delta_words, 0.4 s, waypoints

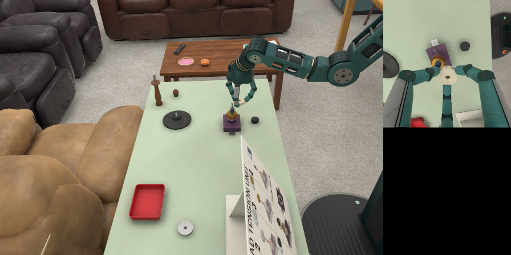R 131 711 985, -1 100 1, 64 1 -77, 36, tips 0 -25 151, 23 13 152, -23 13 152. Base. Camera 844, -5 65 76, 100 7 0

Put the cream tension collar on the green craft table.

R right 66 down 66 near 40 ccw 2 close 15t500506497i488494495m512494495 B500500500
